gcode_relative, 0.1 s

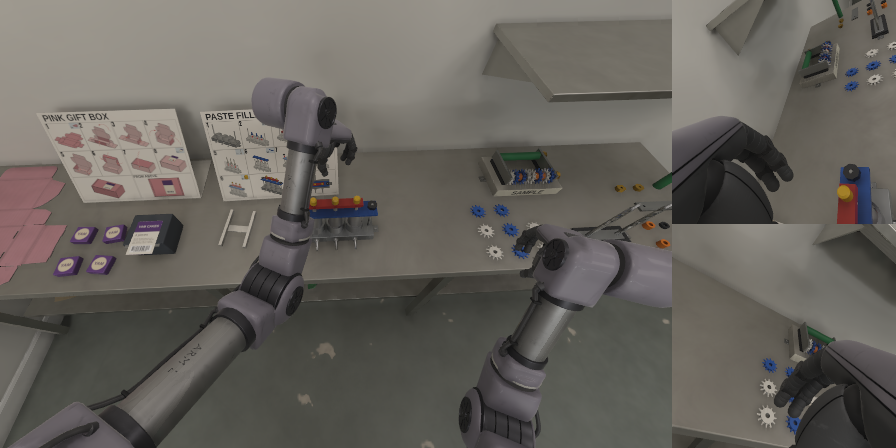R 562 -291 262, 0 0 -100, 100 0 0, 46, tips 15 16 124, 23 77 126, 5 76 125, -11 40 66, -27 38 60. L 647 157 318, 0 0 -100, -85 53 0, 50, tips 15 -14 124, 23 -79 125, 5 -79 125, -11 -40 66, -27 -38 59. Base. Head 18 59. Camera 225 21 775, 50 16 -85, 31 -95 0

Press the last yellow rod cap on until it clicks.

M2
